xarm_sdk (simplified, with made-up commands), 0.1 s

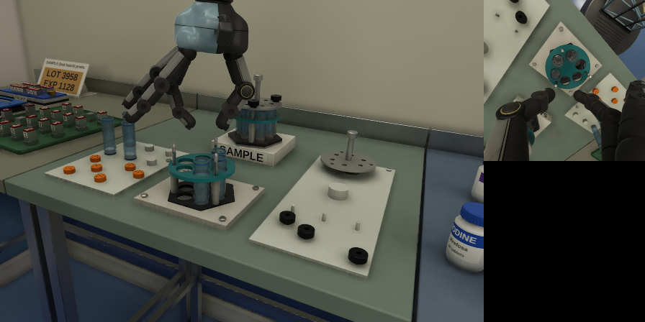R 451 -283 133, -2 5 -100, -42 91 5, 33, tips 0 -29 176, 30 117 163, 0 27 178, -30 124 157. Camera -119 -462 295, 91 18 -37, 21 -98 4
arm.set_servo_cartesian([451.3, -283.1, 132.7, 177.0, 0.1, -155.3])
arm.set_gripper_position(184)
arm.move_thumb(0.0, -29.1, 175.9)
arm.move_index(30.3, 117.4, 163.2)
arm.move_middle(0.0, 27.2, 177.8)
arm.move_ring(-30.3, 124.0, 157.3)

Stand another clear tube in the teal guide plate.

arm.set_servo_cartesian([469.3, -233.8, 130.5, 176.5, 0.0, -149.7])
arm.set_gripper_position(188)
arm.move_thumb(0.0, -30.1, 175.8)
arm.move_index(30.3, 124.1, 157.9)
arm.move_middle(0.0, 27.3, 177.7)
arm.move_ring(-30.3, 123.7, 157.5)
